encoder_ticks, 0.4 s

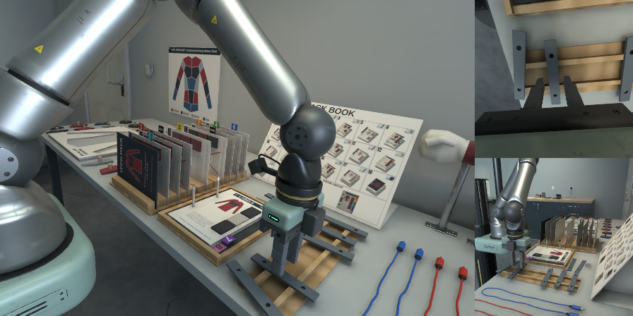R joints 5 36 -53 117 40 47 9, 349 -325 48, 0 0 -100, 100 0 0, 32. Torso joints 503. Camera 12 -493 349, 71 62 -33, 68 -73 8
2101,2460,1450,3377,2508,2579,2147,32,503

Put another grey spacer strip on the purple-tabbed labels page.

2107,2468,1459,3381,2517,2567,2141,32,503
